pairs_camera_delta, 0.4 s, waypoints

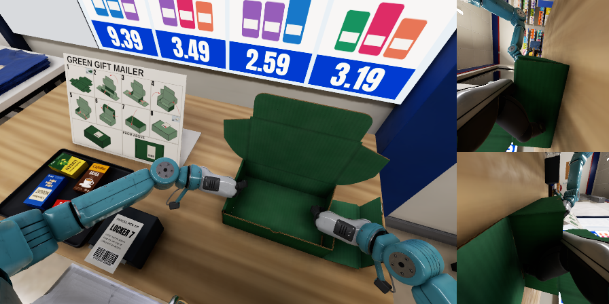R 261 171 605, 19 -4 98, -94 -28 17, 0, tips 14 42 124, 20 54 125, 4 53 125. L 35 99 641, 56 8 82, -81 -14 57, 9, tips 14 -22 123, 22 -45 124, 3 -46 125. Base. Head 19 50. Camera 595, 0 -64 -77

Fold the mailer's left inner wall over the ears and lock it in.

R: position x=+0 y=+4 z=+4 rotation rx=+0.6 ry=+0.1 rz=-0.4 grip=+1 thumb thumb_x=+3 thumb_y=+24 thumb_z=-11 index index_x=+0 index_y=-19 index_z=-9 middle middle_x=+0 middle_y=-7 middle_z=-3 | L: position x=-2 y=+6 z=+9 rotation rx=+0.6 ry=-1.5 rz=+1.1 grip=-9 thumb thumb_x=+4 thumb_y=-4 thumb_z=+0 index index_x=-2 index_y=+5 index_z=-2 middle middle_x=+2 middle_y=+7 middle_z=-5 | base forward=+0 left=+0 turn_left=+0.0 | head pan=+0.1 tilt=+0.0
